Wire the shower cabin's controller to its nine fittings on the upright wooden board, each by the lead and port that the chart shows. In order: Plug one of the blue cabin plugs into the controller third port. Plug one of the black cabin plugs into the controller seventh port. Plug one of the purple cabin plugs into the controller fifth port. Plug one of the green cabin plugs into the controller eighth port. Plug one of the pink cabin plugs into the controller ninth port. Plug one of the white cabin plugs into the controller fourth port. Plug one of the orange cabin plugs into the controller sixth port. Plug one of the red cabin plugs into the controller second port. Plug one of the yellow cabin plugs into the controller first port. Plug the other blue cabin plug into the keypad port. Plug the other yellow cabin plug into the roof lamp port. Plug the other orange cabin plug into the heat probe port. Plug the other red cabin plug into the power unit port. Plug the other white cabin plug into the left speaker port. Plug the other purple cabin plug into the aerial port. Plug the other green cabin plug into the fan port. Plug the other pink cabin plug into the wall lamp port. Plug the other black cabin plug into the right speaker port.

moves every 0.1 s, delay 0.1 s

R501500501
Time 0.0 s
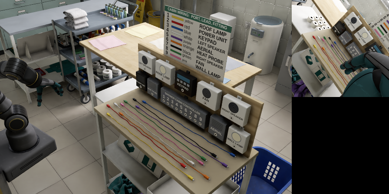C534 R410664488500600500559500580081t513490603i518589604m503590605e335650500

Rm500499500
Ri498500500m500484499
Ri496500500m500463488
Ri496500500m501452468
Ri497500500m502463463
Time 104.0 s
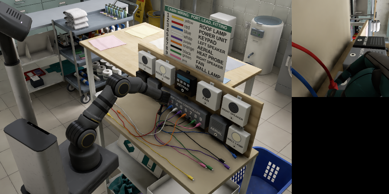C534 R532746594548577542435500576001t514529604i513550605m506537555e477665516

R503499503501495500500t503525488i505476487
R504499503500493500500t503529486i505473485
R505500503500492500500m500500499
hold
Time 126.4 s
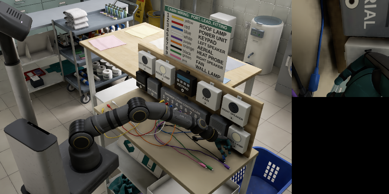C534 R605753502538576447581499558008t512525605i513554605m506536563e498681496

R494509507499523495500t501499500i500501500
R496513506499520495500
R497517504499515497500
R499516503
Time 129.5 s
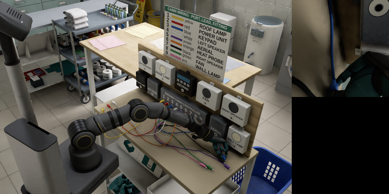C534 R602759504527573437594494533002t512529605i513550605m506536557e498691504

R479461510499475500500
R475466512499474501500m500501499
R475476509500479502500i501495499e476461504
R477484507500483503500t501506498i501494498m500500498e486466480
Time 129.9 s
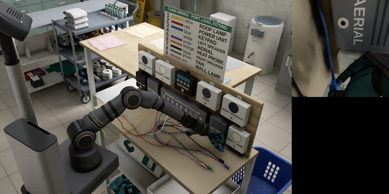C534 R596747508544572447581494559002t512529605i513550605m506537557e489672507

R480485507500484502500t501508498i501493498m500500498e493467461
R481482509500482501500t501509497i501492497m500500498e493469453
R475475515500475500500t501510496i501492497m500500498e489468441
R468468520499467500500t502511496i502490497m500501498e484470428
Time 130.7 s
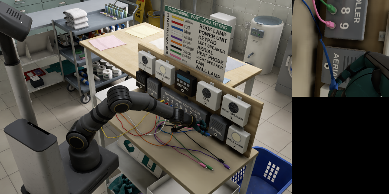C534 R578732518564573477537497593002t512530604i514550605m506538553e483655475

R457463550499457500500e486495476
R456467557499457500500e490493496
R456470564500457500500e494492513
R456472568500458500500e497491526
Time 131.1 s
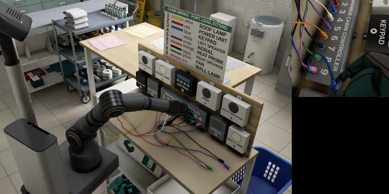C534 R563720534568573507491499600002t512529604i514549605m506538553e478653464

R457472570500458500500e502495532
R460473570500459500500e508500534
R472479565500462501500e519511534
R486487557500467501500e527520535
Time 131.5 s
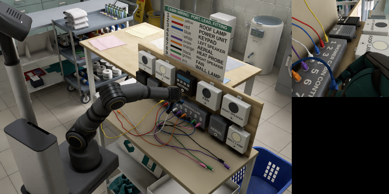C534 R548712557558573536447500585002t512529604i514549605m506538553e477651473

R501496543500475501500e529525534
R510502530500482500500e525526530
R510503517500490500500e517518521
hold
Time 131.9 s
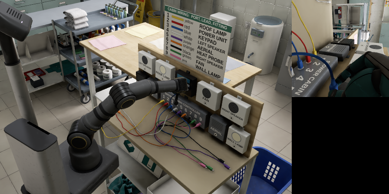C534 R548710571545574551425500566002t512529604i514549605m506538553e486659486

hold
Rt502507498i500494498
Rt502504499i499497499
Ri500497499m500499501
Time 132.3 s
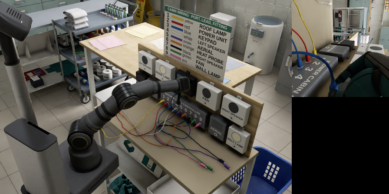C534 R548711572544574551424500565002t512529604i514549605m506538553e487660487

Rm500499502
R502499501
R504498503
R505498505
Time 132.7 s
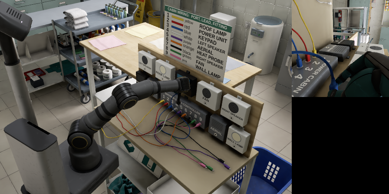C534 R548711572544573551424500565002t513529604i513550605m506537555e487660487

R505498505e501504510
R505499505e501503510
R505499504e500503510
R504499503e501502507
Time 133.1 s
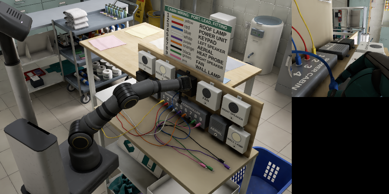C534 R550710574544574551424500565002t514529604i513550605m506537555e487662490

Rt499505499i500495499m500500501
R502499502t499506499i501494498
Rt499506498i501492497m499500500
Rt499507498i502491497m500500498
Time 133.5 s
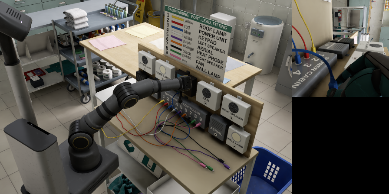C534 R550710574544574551424500565001t514530604i513550605m506537555e487662491

Rt498509497i501490497
Rt499510497m500501498
Rt499515494i502485494
R503500502500499500500t501525489i505476488
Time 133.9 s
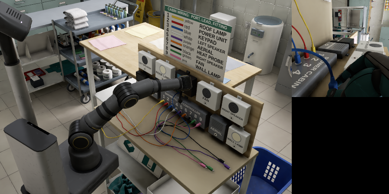C534 R550710574544574551424500565001t514530604i513549605m506538553e487662491

R504499503t501529485i506472484
R505499504i506471484
R505500504
hold
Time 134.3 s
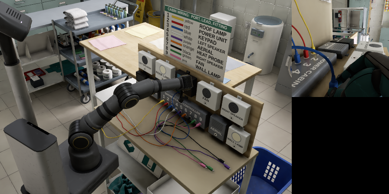C534 R551709575544574552424500565000t514531604i513549605m505538553e488663492

Rt500527486i506471483
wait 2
R504501504
R505501505500499499500
R507501506
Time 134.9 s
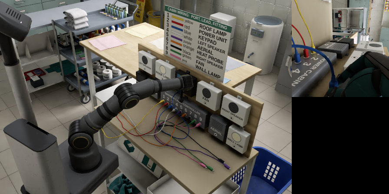C534 R551709575543574552424500565000t515532604i513549605m505538553e489663493

R508501506
R508501507
R508501507e503506509
Re501504508
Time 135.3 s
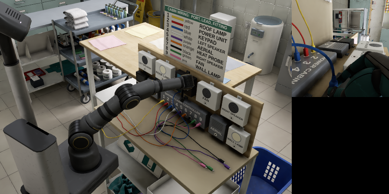C534 R552709576543574552423500564000t515532604i514549605m505538553e489665494

R506500504t498527486
hold
R506501504501500500500
Rt501528485i505472484
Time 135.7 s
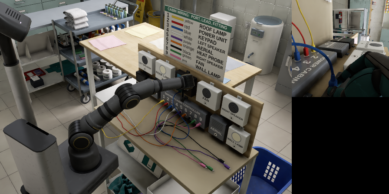C534 R552709576543574552423500563000t516532604i514549605m505538553e489665495

hold
hold
R501501501t499515494i502484493
R498501499t499500500i500499500
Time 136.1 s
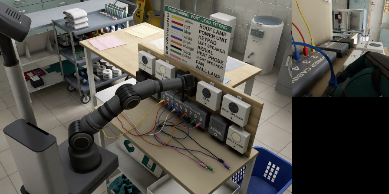C534 R553709576543574553422500563000t517532603i514550605m505538553e489666495

R498501498t499499500i500501500
Rt499498500i500501500
Rt500498500i500501500
Rt500498500i500501500
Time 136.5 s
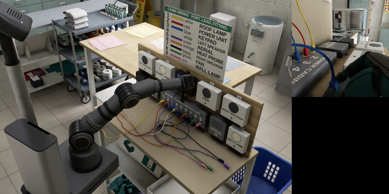C534 R552710575543573553423500563003t516529604i514552606m505538553e488664494

Rt500498500i500501500
Ri500501499
R496496497
R490489492
R479484491501504504500t500499500m500500501
R465484496504511510500t498498501i499500501m500499504
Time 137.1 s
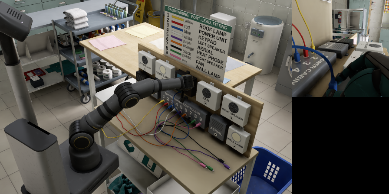C534 R551709575543573553423500563006t516527604i514554605m505538553e487663493

R451489506506519516500m500500505
R442496516508525521500t498498500
R436501522509528525500m500499505
R435504524510529527500t499499500
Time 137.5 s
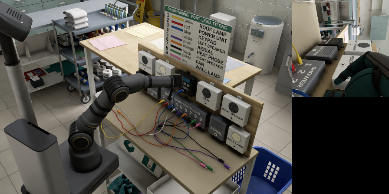C534 R538704575541576550435486575008t514525604i513554606m505538557e476651489

R435504524510529527500m500499503
R435505524510529527500m500500502
R435505524510530527500
R435505524510530527500
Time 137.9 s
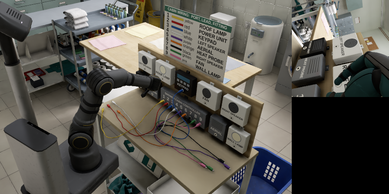C534 R513706583531583546475461589008t513524604i513554606m505536561e458642487

R439506521509529525500
R446507518508526523500
R453509514508523521500
R457511512507522520500
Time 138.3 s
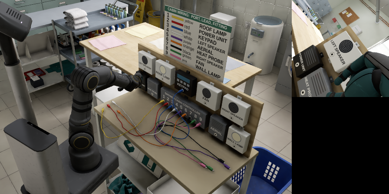C534 R493708589522587545515451586008t513524604i513554606m505537562e446640487

R459513509507521519500
R460515508507521519500
R457521505508523521500
R453528503509526523500
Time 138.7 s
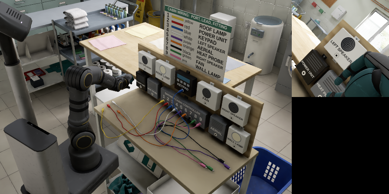C534 R481711591515587547541451577008t513524604i513554606m505537562e443639487

R450535499509529525500e515504519
R449541496509531527500
R449543495509531527500
R448544494509531527500
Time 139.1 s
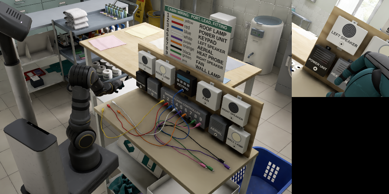C534 R462723592505584553577463552008t513524604i513554606m505537562e449641496

R447543495509531527500
R447544495509530526500
R456547497508527523500
R467551499506521518500
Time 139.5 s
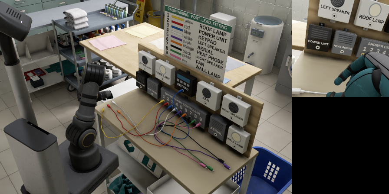C534 R445737590499580561597486519008t513524604i513554606m505537562e455650513

R482548501504514512500
R494539503
R500525502
R502513501
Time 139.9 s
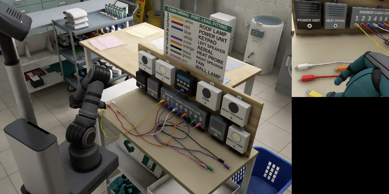C534 R439750590499577564600499503008t513524604i513554606m505537562e455659524

hold
hold
hold
hold
hold
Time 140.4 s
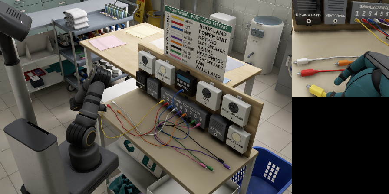C534 R439754590498577564600500503008t513524604i513554606m505537562e456661526

hold
R502499500
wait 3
R500504507501504501500
R500509513501507501500
R500515518500507500500
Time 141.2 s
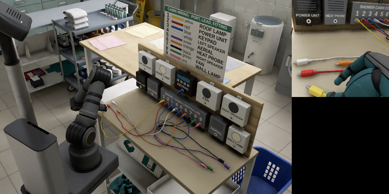C534 R439754591499577564600500501008t513524604i513554606m505537562e455663527

R500517517500505500500
R501515513
R501511508
hold
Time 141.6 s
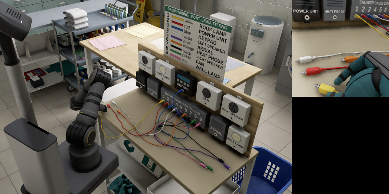C534 R439759596503577564600500496008t513524604i513554606m505537562e454668532

hold
R501500500
Rt499503500i500496500
Rt499505500i500494500
Ri501494500
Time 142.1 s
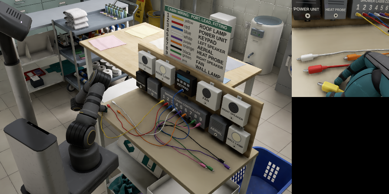C534 R439760597503576564600500496006t513525605i513552606m505537562e454669533

Rt500505500i501493500
Rt500502499i501496499
Rt500506498i501492497m500500499
Rt500510496i502489495m500500497
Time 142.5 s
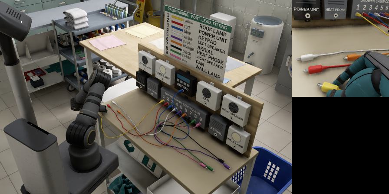C534 R439760597503576564600500496003t513528605i513549607m505537562e454669533

Rt500512496
Rt501513496m500500497
R501500500t500508498i501494497m500500497
Rt500505499i500496499
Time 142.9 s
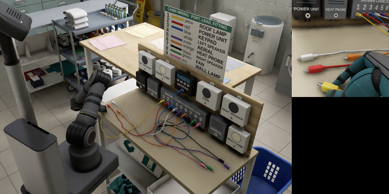C534 R439760597503577564600500496002t513528604i514548606m506537559e454669533

Rm500500497
Ri501495498
Rm500500499
hold
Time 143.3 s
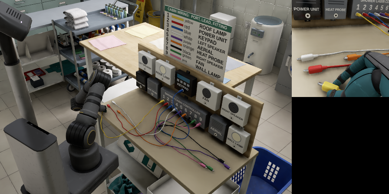C534 R439760597503576564600500496002t513528604i513548606m506537556e454669533

hold
R501490500500502501500
R503479499501504502500
R512465499502507503500
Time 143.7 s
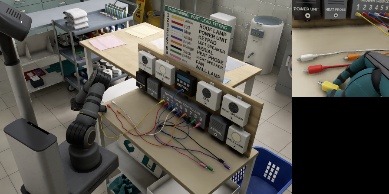C534 R439760597503577564600500495002t513528605i514548605m506537556e454669532

R523456499503511505500e512474475
R538450500504515507500
R549448500504518509500
R556448500505520509500
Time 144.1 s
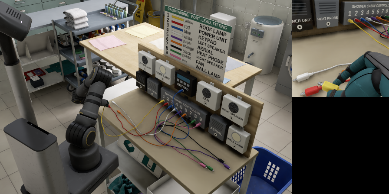C534 R447745597507575566598507483002t513528605i514548605m506537556e459659523

R560450500505520510500
R563453499505520509500
R566456498505519509500
R568460496505519508500t501506498i500494498
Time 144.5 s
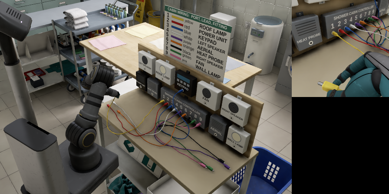C534 R466729598513573568591519462002t513528605i514548605m506537556e462652512

R570464494505518508500t501508498i501493498e513495478
R572468493504517508500i501492498m500501499
R573471493504517508500t501507498i501493498
R574473493504516508500t501508497i501491497m500501498
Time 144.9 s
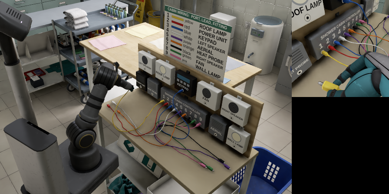C534 R485719598519571568581528448002t514528604i514549606m506537555e466651506

R573475495504516507500t501509497
R568481501504514506500t501510497i502489496
R559489507503512505500t501511497i502488496m500500499
R545497511503509504500
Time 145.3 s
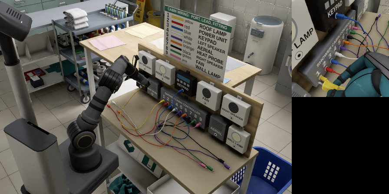C534 R509711597525570566567537436002t514528604i513548606m506538554e472654505

R531502512502506502500
R518503509501504501500
hold
Rt501510497i502491497
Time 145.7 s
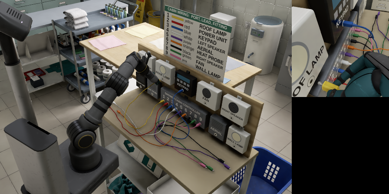C534 R522710601528570566560541431002t514528604i513548606m506538553e476661511

Rt500506498i501494498
Rt500505498i500495498m500500501
Ri500495498m500499502
hold
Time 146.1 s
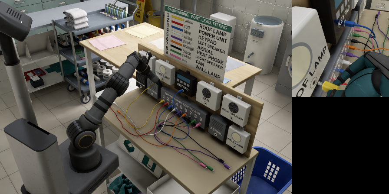C534 R522711601528570565560540431003t514528604i513548606m506538553e476661512

R501499501t500505499
R502500503
R503500504
R505500505
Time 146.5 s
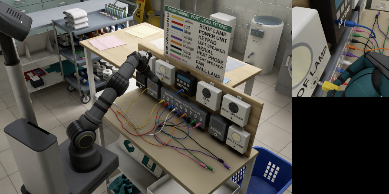C534 R522710602528570565560541431002t513528604i513548605m506537555e476662512

R505500504
R505499504
R504499502
Rt501506498m500500501
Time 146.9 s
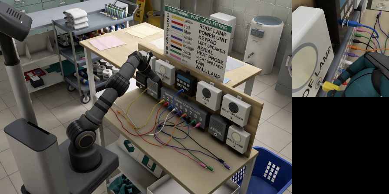C534 R523711603528570565560540431002t513528604i513549605m506537555e477663514

Rt502507498i501493498
R502500501t502508498i501492498m500500499
Rt503509498i502490497m500501498
Rt503510497i502489496
